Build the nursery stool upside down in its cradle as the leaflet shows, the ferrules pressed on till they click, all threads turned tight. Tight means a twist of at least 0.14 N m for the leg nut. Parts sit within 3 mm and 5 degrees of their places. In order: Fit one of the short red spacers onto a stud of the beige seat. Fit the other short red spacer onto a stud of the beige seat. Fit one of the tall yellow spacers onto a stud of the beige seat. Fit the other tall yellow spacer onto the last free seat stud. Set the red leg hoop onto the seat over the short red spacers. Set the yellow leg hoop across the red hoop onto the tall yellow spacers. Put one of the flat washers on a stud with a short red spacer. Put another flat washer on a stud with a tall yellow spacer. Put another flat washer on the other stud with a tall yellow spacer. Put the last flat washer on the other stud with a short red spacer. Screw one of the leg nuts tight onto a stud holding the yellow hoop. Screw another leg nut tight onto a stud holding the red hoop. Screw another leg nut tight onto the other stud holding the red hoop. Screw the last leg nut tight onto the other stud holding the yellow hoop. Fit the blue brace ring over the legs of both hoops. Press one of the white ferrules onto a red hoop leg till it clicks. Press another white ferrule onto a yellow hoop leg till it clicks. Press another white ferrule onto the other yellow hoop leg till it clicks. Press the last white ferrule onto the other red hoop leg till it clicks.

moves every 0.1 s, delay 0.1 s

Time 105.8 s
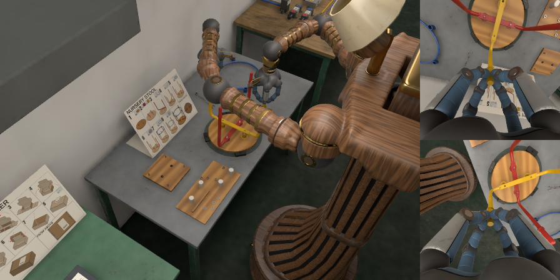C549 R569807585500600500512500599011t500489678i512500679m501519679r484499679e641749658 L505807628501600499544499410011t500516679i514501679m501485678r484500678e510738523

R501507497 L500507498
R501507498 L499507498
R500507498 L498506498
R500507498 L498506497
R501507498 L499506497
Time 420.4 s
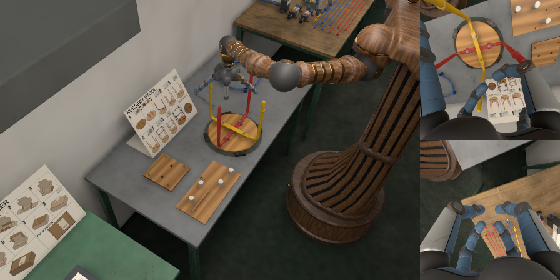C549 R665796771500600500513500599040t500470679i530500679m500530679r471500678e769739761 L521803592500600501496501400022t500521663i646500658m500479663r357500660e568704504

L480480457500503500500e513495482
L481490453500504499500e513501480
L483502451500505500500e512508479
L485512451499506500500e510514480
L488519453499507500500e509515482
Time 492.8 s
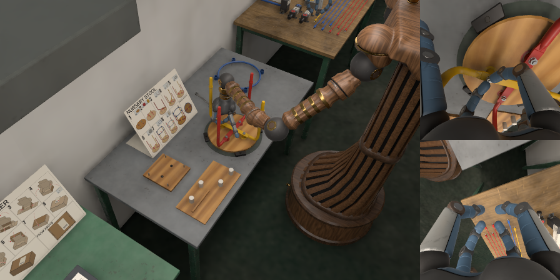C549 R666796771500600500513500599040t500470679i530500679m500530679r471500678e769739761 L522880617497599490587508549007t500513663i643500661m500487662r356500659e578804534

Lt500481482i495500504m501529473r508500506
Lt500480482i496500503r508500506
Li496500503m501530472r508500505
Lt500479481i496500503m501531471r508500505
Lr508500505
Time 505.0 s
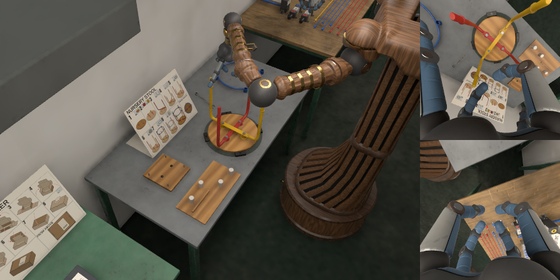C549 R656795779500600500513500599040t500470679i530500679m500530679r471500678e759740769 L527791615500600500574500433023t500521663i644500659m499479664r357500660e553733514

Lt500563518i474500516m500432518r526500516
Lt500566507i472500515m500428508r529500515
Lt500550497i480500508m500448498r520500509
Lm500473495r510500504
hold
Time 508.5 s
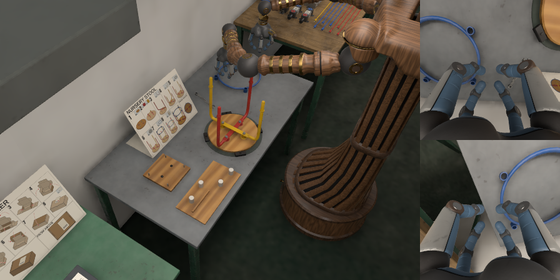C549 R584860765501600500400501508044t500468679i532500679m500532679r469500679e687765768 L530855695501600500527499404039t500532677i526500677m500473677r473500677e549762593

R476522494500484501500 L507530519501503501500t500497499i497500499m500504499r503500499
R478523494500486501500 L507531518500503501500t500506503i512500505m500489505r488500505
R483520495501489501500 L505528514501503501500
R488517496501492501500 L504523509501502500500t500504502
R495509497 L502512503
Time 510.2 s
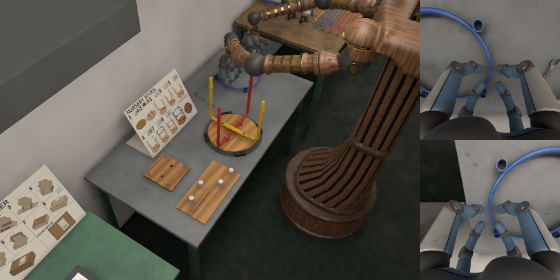C549 R571874763500600500402500480044t500468679i532500679m500532679r469500678e670772759 L533874706501600500520500402043t500532679i531500678m500469678r468500678e558773608

R502521498e491510491 L500521498
R501525498e491513489 L500526499
R501524498e491514489 L500524499500501501500
R501518499e492511490 L501518499
R501511499 L501511499
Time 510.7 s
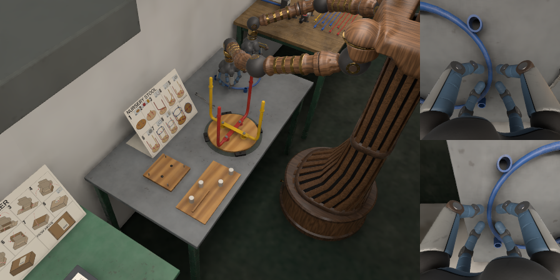C549 R571885762501600500402501480044t500468679i532500679m500532679r469500678e668776756 L533885706501600499520499402043t500532679i531500678m500469678r468500678e561778611

R501504498 L501505498
hold
hold
hold
Rt500505500i495500500m500496500r505500500 Lt500495500i495500500m500505500r505500500
Rt500511500i489500500m500490500r510500500 Lt500489500i490500500m500510500r510500500
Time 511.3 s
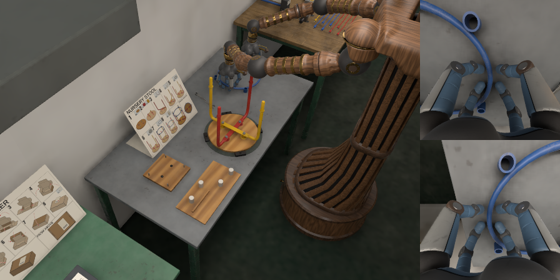C549 R571888762500600500402500480044t500468679i532500679m500531678r469500678e668778754 L533888706500600500520500402043t500532679i531500678m500469678r468500678e563780612

Rt500511500i489500500m500489500r510500500 Lt500489500i489500500m500511500r511500500
Rt500504498i493500497m500493497r507500497 Lt500496498i493500497m500507497r507500497
Rt500509495i486500493m500486493r515500493 Lt500492495i486500493m500513493r513500493
Rt500512493i482500490m500482490r519500490 Lt500491495i485500492m500514492r514500492
Rt500511495r516501492 Lt500494498i491501496m499509496r509499496
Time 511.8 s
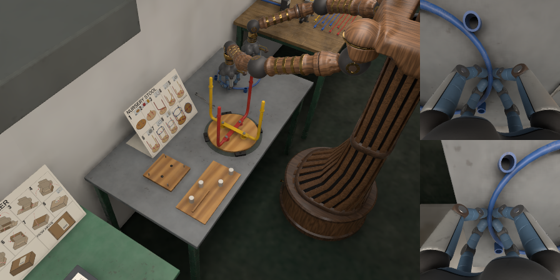C549 R571889762500600500402500480018t500481676i518501676m501518676r482499676e668778754 L533889706500600500520500402018t500520676i518499676m502482676r481501676e563780613

Rt500507497i491496496m496491496r511503495 Lt500495498i495503498m497505498
R500494499t500505498i495495498m495496498r507504496 L501494499i496504498m496504498
R500488499i495494498m494496498r508504496 L501489499i496505497
R501481499t500506497m494495498 L501482499t500495497m495505497r507497496
R501475499i495493497 L501475498e494488499
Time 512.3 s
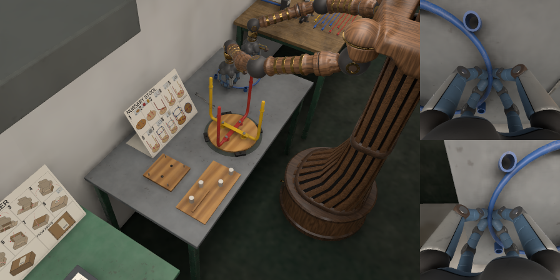C549 R571885762500600500402500480015t500481677i516503676m503516675r483498677e668777755 L533886706500600500520500402016t500519677i517498675m503484675r482502676e562779612

R501468499t500507496i493493496m494493496r510504494 L501467498t500494496i494506497m495507497r509497495e491484497
R500461498t500509495i491492495m493491495r512504493 L500460499t500492496i492506496m494508496r511497494e491483496
R500456499t500510495i489492494m493489494r514505492 L501456499t500491495i490506495m494510494r513497493e491481497
R500453499i490491494 L500453499i491507495e491478497
R501452498m492490495e500476508 L500452499e492478498
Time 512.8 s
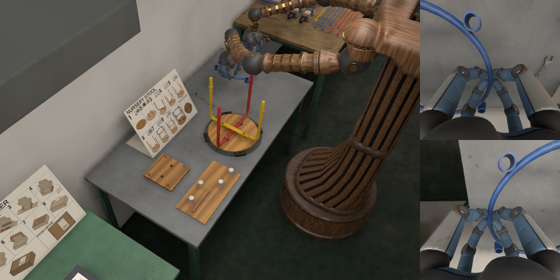C549 R571866762500600500402500480014t500482677i516503676m503516675r483498676e672768761 L533866706499600500520500402015t500519676i516498675m502484675r482502676e556770607

R501452498t500510494e499476507 L500452498m493509495r512496493e493478498
R500452498e498477505 L501453497e494479498
R499452498i490490494m491490494r514506491e497478504 L501452496500499499500e494478498
R499453496e496478503 L500452495i491508495m492509495e494477498
R499453495i490489494m490490494e495478502 L500453494e495478498
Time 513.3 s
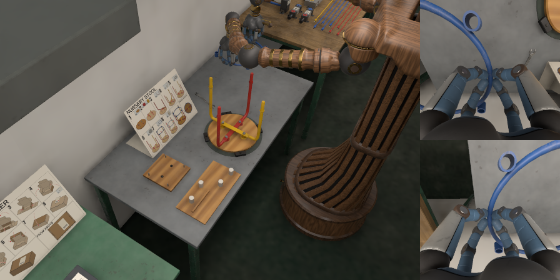C549 R571840762500600500402500480014t500482677i516503676m503515676r483498676e675755766 L533840705500600500520500402015t500519676i516498675m502484675r483502676e550756602

R499453493500499500500e494478501 L500453492e495478496
R498453491i491488494m490491494r515507491e493478500 L500453489500499499500i491509495r513495493e495479494
R497454488500499499500e491479498 L500454486500498500500e495480492
R496455485500498499500e490479498 L500456482499498500500e496481489
R494459480500497500500t500511494i491488495m489491495e488481495 L499460476499497499500t500490494i492510495m491509495r513495492e494481484
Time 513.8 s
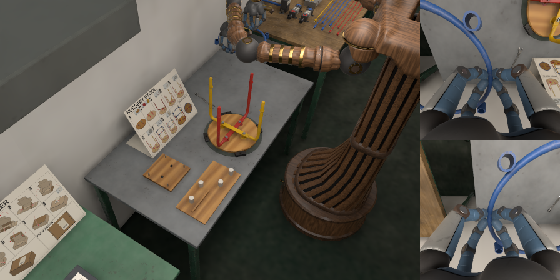C549 R569815757500600500402500478014t500482677i516502676m503515675r483498676e674741768 L533814700499600500522501403015t500519676i516498675m502484675r482502676e546744596

R493465474499496500500 L499465469500497499500
R491474467500496499500 L499474462500496499500
R489486462500495499500e477493489 L499486456500495499500
R488494460500494500500m488491495r515508491e476497488 L500496453499494500500i492511495r514494492
R488498460500494500500e476501487 L501499453499493499500
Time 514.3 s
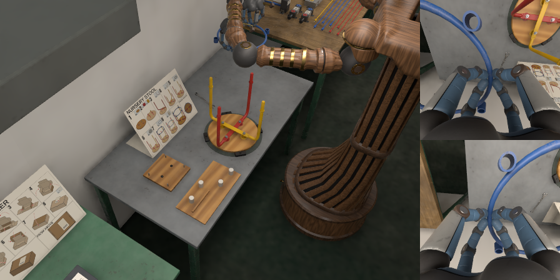C549 R564801741500600500405500470015t500482677i516502676m502516675r483498676e667733765 L533801681500600501530501405015t500519676i516498675m502484675r483501676e542736578

R488498460500493500500e475502486 L503498453499493499500
R487497461500492500500e474502484 L504497453500492499500m490508495
R487495461500491500500e474501483 L506496453500491499500
R487494461499491500500e475500483 L508495453499491499500
R486493462499490501500e476498482 L509493454499490500500
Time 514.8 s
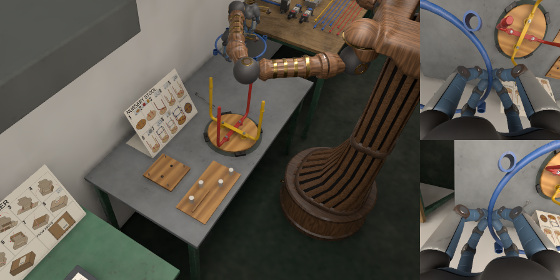C549 R556800719501600500410501456015t500482677i516502676m502516676r483498676e655733757 L535800655500600501544501410015t500519676i516498675m502484675r483501676e541737552

R486493463500489501500e473497479 L510492455499489500500
R485491462500489500500e473498477 L512492456499489499500i493511496m489508495r514493491e509500463
R485490461500489500500e472498475 L512491456499489499500e511497462
R485491460500488500500m488490494r515509490e473498474 L512490456499489499500e513498460
R486493459500489501500e474497473 L511492456499489499500e515500461
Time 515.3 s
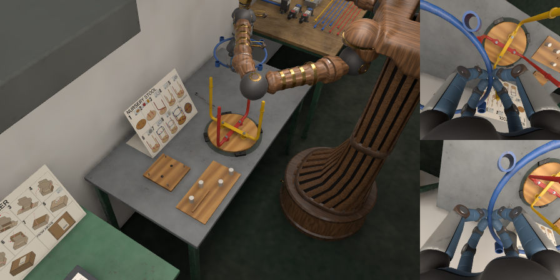C549 R546796695501600500423501436015t500482677i516502676m502516676r483499676e639730743 L541795627500600501564501423015t500519676i516498675m502484675r482501676e549736523

R486493458500490501500e476497473 L509493456499490499500e516499463
R487494458500491500500e475499470 L508495457499491499500e518499463
R487496458500492500500e475500468 L506496457500492500500e521501463
R487498457500493501500e477501467 L504498457499493500500e523503464
R489499457500495501500e478501467 L502499457499494499500e524503464
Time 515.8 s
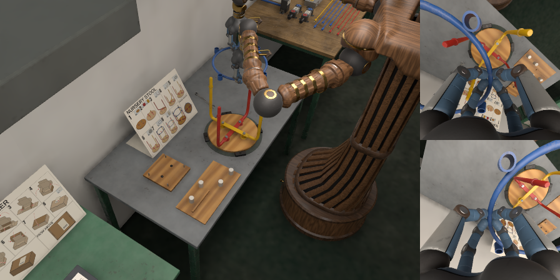C549 R539794673501600500434501425014t500482677i516502676m502516676r483499676e628729731 L543794605499600501575501434015t500518676i516498675m502484675r483501675e558736504

R490500457500496501500e479502466 L501500457499495499500e525503467
R490502457500496501500e480502464 L499501457499496500500e527505468
R490504458500496501500t501511493r515510491e481502463 L498503458499497500500e528506469
R491505462500497501500 L498505461499497500500e527507473
R493506468500498501500 L499507468499498500500e522506480
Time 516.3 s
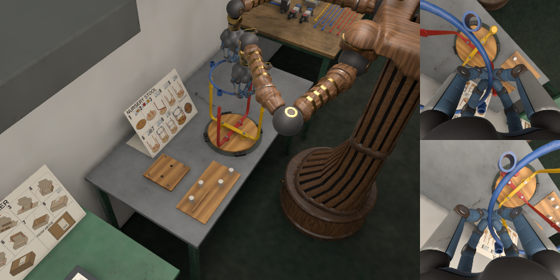C549 R532795648501600500441501419014t500482677i516503676m502516676r483499676e617729712 L542795581500600501581500441015t500518676i516498675m502484675r483501675e574739484

R495509478 L501509478499498500500e516507486
R498512490500499501500 L501510489i492511496m489509495r515492492e509508492
R500509498 L501508497e503506497
Le499501500
R502499502 L502499500
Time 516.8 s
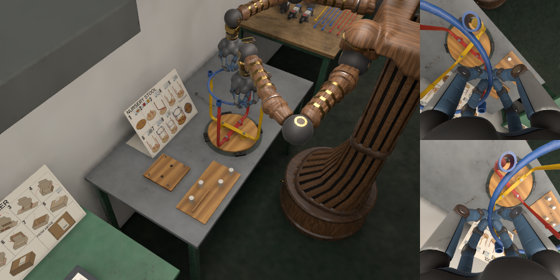C549 R529801639500600501443501418014t500482676i516503676m502516676r483499676e613731703 L542801572500600500582500443015t500518676i516498676m502484675r482501676e582742477

hold
hold
R503498501
R505499501500501500500 L503498500500501500500
R505499502 Lr515491490
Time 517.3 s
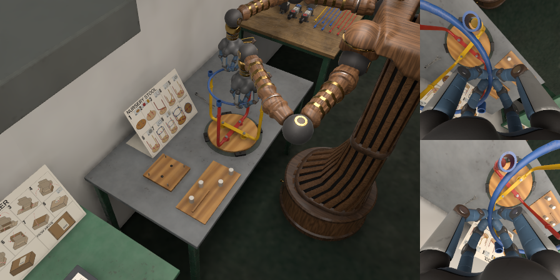C549 R530801639500600500443500418014t500482676i516503676m502516676r483499676e613732703 L542801572500600500582500443015t500518676i516498676m502484676r482501676e582742477

R505498502500501500500 L503497500500501500500
R505497501 L504497500
R505498501
hold
L502498500
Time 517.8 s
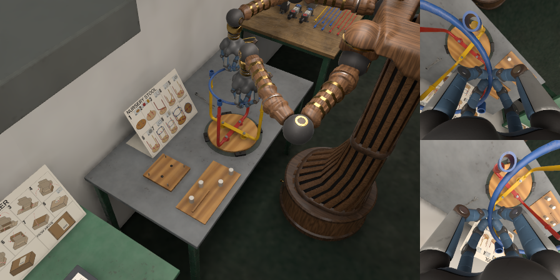C549 R532801640500600500442500419014t500482676i516503676m502516676r483499676e614732705 L543800572500600500581500442015t500518676i516498676m502484676r483501676e583742477

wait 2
R501503502 L502503501
R500508503 L502508502
R500509502500499500500 L502509502
R500508501 L501507500
R501507501 L502506500i492512495r514491491
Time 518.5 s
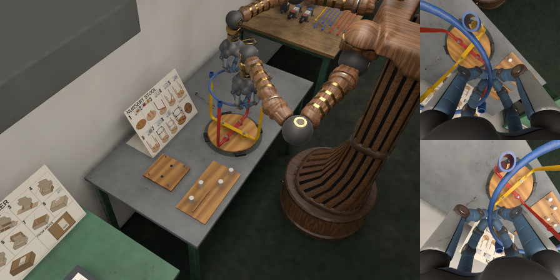C549 R531804640500600500442500418014t500482676i516503676m502516676r483499676e614734705 L543804573500600500581500442015t500518676i516498676m502484676r482501676e582744477

R502506501 L502505500
L502503500
Lm489510494r515491490
hold
hold
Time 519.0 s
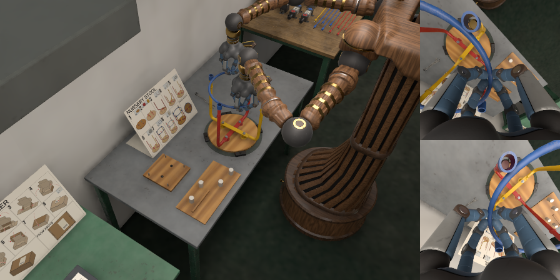C549 R531807640500600500442500418014t500482676i516503676m502516676r483499676e614736705 L543807573501600500581500442015t500518676i516498676m502483676r482501676e583746477

R502506500 L502505499
R502514500 L502513499
R502518501 L502517500
R503518501e499510496 L502517500r514491491
R503515501e499508496 L502515500
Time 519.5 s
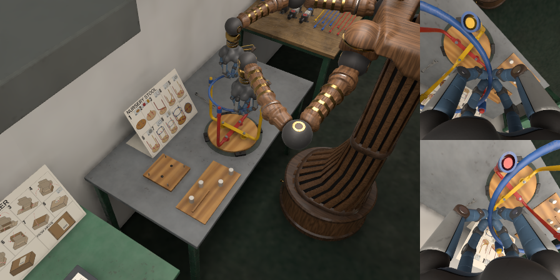C549 R531813640500600500442500418015t500483676i516503676m502516676r483500676e614739704 L542813573501600500581499442015t500518676i516498675m502483676r482500676e583749477

R503513501e499507496 L503513500
R502512501e499506496 L503510500
R502507501t501510494m488488493r516510490 L502506500
L502503500
R502500501
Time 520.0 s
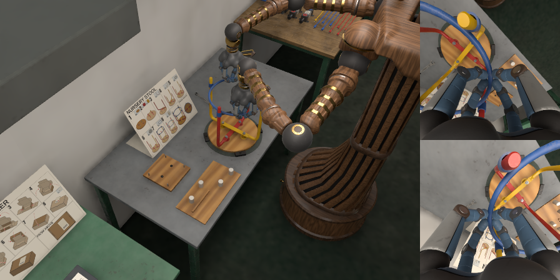C549 R531819640500600500442500418014t500483676i516503676m502516676r483500676e614742704 L543819573501600500581500442015t500518676i516498676m502483676r482500675e584753477

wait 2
Rt501508495i493496496m496491495r512507493 L502499500t500494497i494504497m492508496r511493494
Rt500503499i498497499m497497499r504503498 Lt500498499i498503499m497503499r504498498
Rt500499500i501500500m500501500r499500500 Lt500501500i501500500m500499500r499500500
R502500500t500498500i501499500m499501500 Lt500501500i501501500r499500500
Rt500498500i502499500m499502500r498500500 L502499500500499500500t500502500i502501500m499498500r498500500
Rt500498500i502498500m499502500r497501500 Lt500503500i503502500m499498500r498499500
Rt500494500i508498500m498507500r493501500 Lt500507500i508502500m498493500r493499500
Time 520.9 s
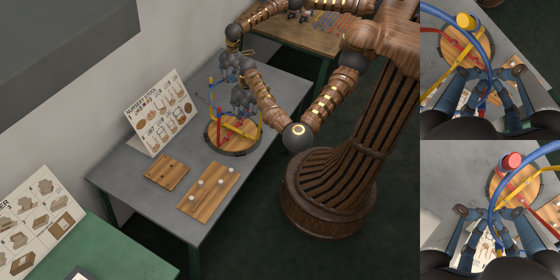C549 R531820640500600500442500418019t500480677i518504676m504518676r481499677e614742704 L543819573500600500582500442019t500520676i518496676m503481676r480501676e584753477

Rt500491501i512497501m497511501r490501501 Lt500507502i511503502m497489502r492499502
Rt500492502i512497503m497510502r492500502 Lt500507502i511503503m498489502r492500502
Ri507498503r495500502 Lt500504502i506502502m499494502r495500502
Rt500498501r497500501 L501499501t500503501i502501501
Rm500501501 Lr498500501
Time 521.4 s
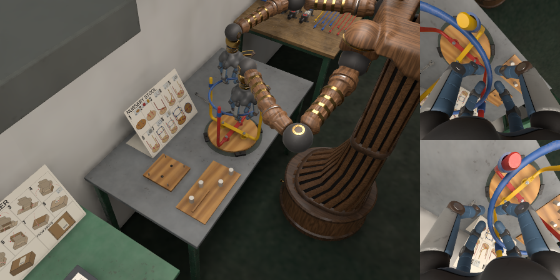C549 R531820640500600500442500418039t500471678i530501678m500529678r471500678e614742704 L543820573500600500582500442040t500529678i530500678m500470678r471500678e584754477

R502497500 L501498500
R502491500 L502491500
R502483501t500499500 L502483500e497489500
R502473501 L502474501e495483501
R502466500 L502466501
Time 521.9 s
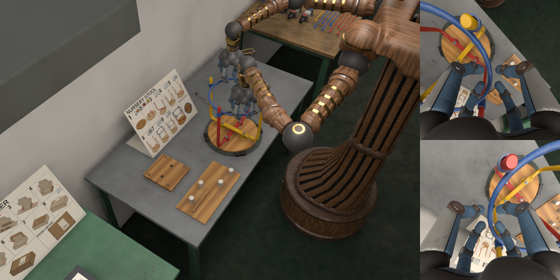C549 R531816640500600500442500418042t500470679i531500679m500531679r469500678e614740704 L543816573500600500582500442042t500530679i531500678m500469678r470500678e584751477

R502460500 L501460500
R502459500 L501459500
R501464500e499481495 L501465500
R502474500 L501475500
R502486500 L501486500
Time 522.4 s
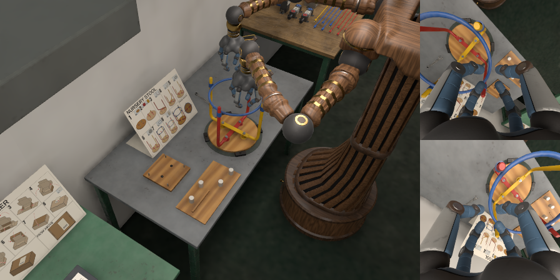C549 R531796640500600500442500418042t500469679i531500679m500531679r469500678e614730705 L543796573500600500582500442042t500530679i530500678m500469678r470500678e582740477

L502495501
hold
hold
hold
hold
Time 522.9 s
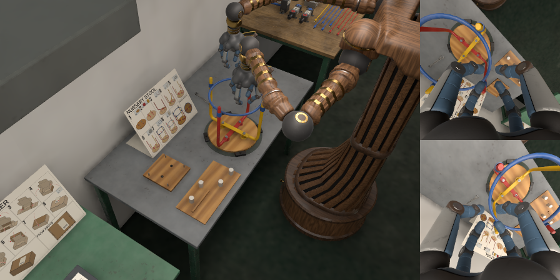C549 R531793640500600500442500418042t500469679i531500679m500531679r469500678e614728704 L543793573500600500582500442042t500530679i530500678m500469678r470500678e582738478

R502499501 L502499501
R503499502 L503499501
L503499501
hold
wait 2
B500503500
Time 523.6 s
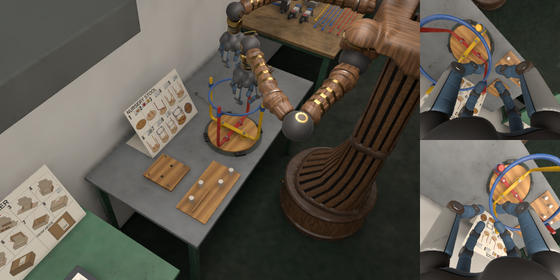C549 R531793641500600500442500418042t500469679i531500679m500531679r469500678e614728705 L543793573500600500582500442042t500530679i530500678m500469678r470500678e582738478

B499509500
B497516500
B496523500
B495529500
B494535500
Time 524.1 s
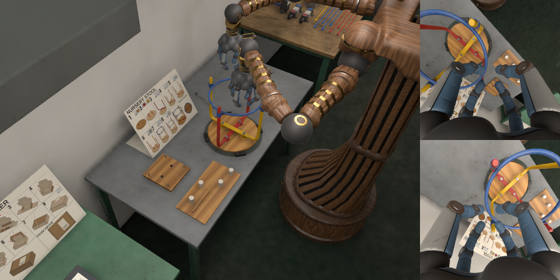C549 R529793635500600500442500418042t500469679i531500679m500531679r469500678e611728698 L541793567500600500582500442042t500530679i530500678m500469678r470500678e579738471

B493540500
B493544500
B492547500
B492550500
B491551500
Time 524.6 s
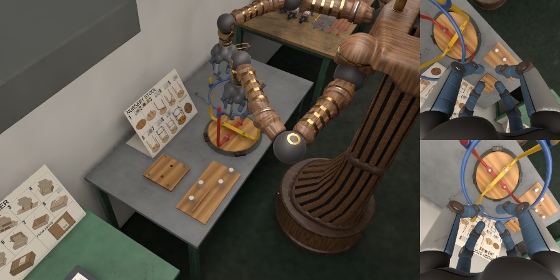C549 R519793613500600500442500418042t500469679i531500679m500531679r469500678e602728678 L531793546500600500582500442042t500530679i530500678m500469678r470500678e570738450

B491551500
B491550500
B492548501
B493545501
B493541500
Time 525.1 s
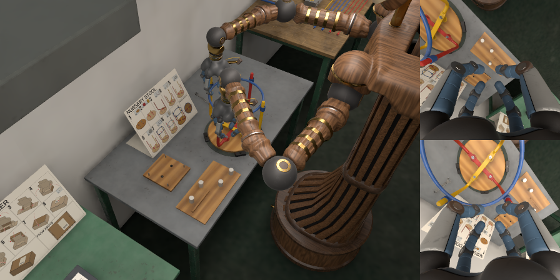C549 R508793587500600500442500418042t500469679i531500679m500531679r469500678e591728652 L520793520500600500582500442042t500530679i530500678m500469678r470500678e558738424

R502499501 B494537500
B495531500
B496525500
B496519500
B498512500
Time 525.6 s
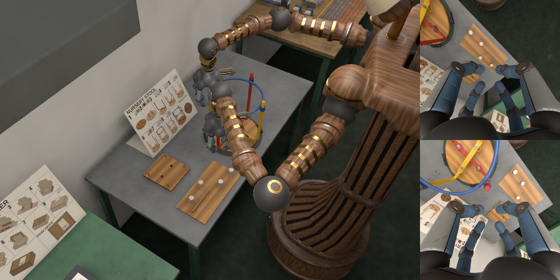C549 R500793569500600500442501418042t500469679i531500679m500531679r469500678e583728634 L512793502500600500582500442042t500530679i530500678m500469678r470500678e550738407

hold
hold
hold
Le500495500
Le501482499
